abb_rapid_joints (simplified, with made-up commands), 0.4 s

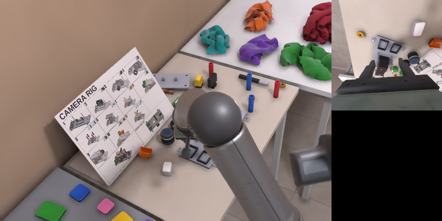R joints -8 25 -40 120 -7 22 45, 453 -281 125, 13 -42 -90, 91 41 -6, 67. Torso joints 486. Base. Camera -17 444 1063, 46 -57 -68, -83 -55 -10
MoveAbsJ [-7.6,25.4,-39.7,119.8,-7.4,21.6,44.7], v10, fine, tool0;
g_MoveTo 67.1;
Set_torso [485.6];
Set_base [0.0,0.0,0.0];

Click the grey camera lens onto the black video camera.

MoveAbsJ [-21.6,44.3,-50.5,104.8,-3.6,28.0,67.3], v300, fine, tool0;
